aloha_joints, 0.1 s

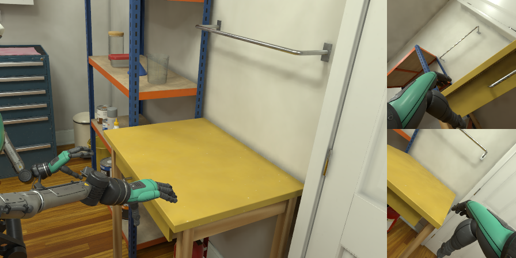R joints 19 94 -40 132 3 -30 86, 466 -283 940, 41 8 -91, 90 16 42, 96, tips 15 -10 124, 21 104 125, 4 105 126, -13 105 122, -27 100 105. L joints 13 63 -76 102 -90 -80 141, 400 270 807, 91 0 -41, -41 0 -91, 96, tips 15 10 124, 22 -104 125, 4 -104 126, -12 -105 122, -28 -102 103. Torso joints 278. Base. Camera 140 -1018 1515, 47 80 -38, 87 -48 7
[0.233, 1.091, -1.332, 1.785, -1.569, -1.403, 2.454, 1.00, 0.015, 0.010, 0.124, 0.022, -0.104, 0.125, 0.004, -0.104, 0.126, -0.012, -0.105, 0.122, -0.028, -0.102, 0.103, 0.323, 1.647, -0.702, 2.307, 0.048, -0.526, 1.509, 1.00, 0.015, -0.010, 0.124, 0.021, 0.104, 0.125, 0.004, 0.105, 0.126, -0.013, 0.105, 0.122, -0.027, 0.100, 0.105, 0.278, 0.000, 0.000, 0.000]

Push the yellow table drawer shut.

[0.214, 1.131, -1.335, 1.838, -1.563, -1.414, 2.442, 1.00, 0.015, 0.011, 0.123, 0.021, -0.104, 0.125, 0.004, -0.105, 0.126, -0.012, -0.105, 0.122, -0.028, -0.103, 0.103, 0.323, 1.648, -0.702, 2.307, 0.048, -0.526, 1.509, 1.00, 0.015, -0.010, 0.124, 0.021, 0.104, 0.125, 0.004, 0.104, 0.126, -0.013, 0.105, 0.122, -0.028, 0.103, 0.102, 0.278, 0.000, 0.000, 0.000]
